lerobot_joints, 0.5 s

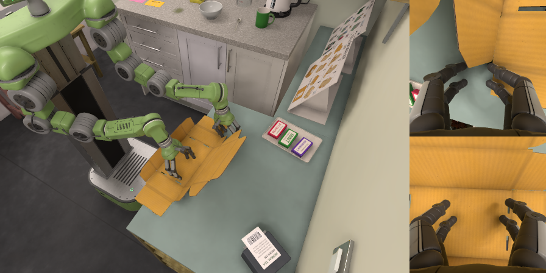R joints -21 -21 85 44 22 -100 141, 573 -55 27, 44 0 -90, -1 -100 0, 100, tips 18 -58 147, 18 58 146, -18 51 147, -18 -51 148. L joints 0 21 44 45 40 -117 37, 669 199 20, 25 -1 -97, -97 4 -25, 37, tips 18 25 146, 18 -28 147, -18 -28 147, -18 25 146. Torso joints 587. Base. Camera 940 -463 976, -31 50 -81, 88 48 -4
{"right_j1.pos": -20.5, "right_j2.pos": -21.4, "right_j3.pos": 85.4, "right_j4.pos": 43.7, "right_j5.pos": 21.9, "right_j6.pos": -100.1, "right_j7.pos": 141.0, "right_grip.pos": 80, "right_thumb_x.pos": 18.4, "right_thumb_y.pos": -58.2, "right_thumb_z.pos": 146.9, "right_index_x.pos": 18.4, "right_index_y.pos": 58.1, "right_index_z.pos": 146.4, "right_middle_x.pos": -18.4, "right_middle_y.pos": 51.4, "right_middle_z.pos": 147.4, "right_ring_x.pos": -18.4, "right_ring_y.pos": -51.4, "right_ring_z.pos": 147.9, "left_j1.pos": 0.4, "left_j2.pos": 20.6, "left_j3.pos": 44.0, "left_j4.pos": 44.9, "left_j5.pos": 39.8, "left_j6.pos": -116.9, "left_j7.pos": 36.6, "left_grip.pos": 29, "left_thumb_x.pos": 18.4, "left_thumb_y.pos": 24.6, "left_thumb_z.pos": 145.6, "left_index_x.pos": 18.4, "left_index_y.pos": -28.1, "left_index_z.pos": 146.8, "left_middle_x.pos": -18.4, "left_middle_y.pos": -27.9, "left_middle_z.pos": 146.8, "left_ring_x.pos": -18.4, "left_ring_y.pos": 24.5, "left_ring_z.pos": 145.9, "t1.pos": 586.6, "forward.pos": 0.0, "left.pos": 0.0, "turn_left.pos": 0.0}

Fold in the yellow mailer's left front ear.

{"right_j1.pos": -20.6, "right_j2.pos": -21.4, "right_j3.pos": 86.1, "right_j4.pos": 43.7, "right_j5.pos": 22.0, "right_j6.pos": -101.1, "right_j7.pos": 141.4, "right_grip.pos": 80, "right_thumb_x.pos": 18.4, "right_thumb_y.pos": -58.3, "right_thumb_z.pos": 146.8, "right_index_x.pos": 18.4, "right_index_y.pos": 58.4, "right_index_z.pos": 147.2, "right_middle_x.pos": -18.4, "right_middle_y.pos": 56.1, "right_middle_z.pos": 147.3, "right_ring_x.pos": -18.4, "right_ring_y.pos": -56.2, "right_ring_z.pos": 147.5, "left_j1.pos": 0.5, "left_j2.pos": 20.4, "left_j3.pos": 45.3, "left_j4.pos": 44.5, "left_j5.pos": 40.7, "left_j6.pos": -118.5, "left_j7.pos": 38.3, "left_grip.pos": 37, "left_thumb_x.pos": 18.4, "left_thumb_y.pos": 33.6, "left_thumb_z.pos": 147.7, "left_index_x.pos": 18.4, "left_index_y.pos": -27.8, "left_index_z.pos": 147.0, "left_middle_x.pos": -18.4, "left_middle_y.pos": -28.1, "left_middle_z.pos": 146.9, "left_ring_x.pos": -18.4, "left_ring_y.pos": 32.6, "left_ring_z.pos": 147.4, "t1.pos": 586.1, "forward.pos": -0.1, "left.pos": 0.0, "turn_left.pos": 0.0}
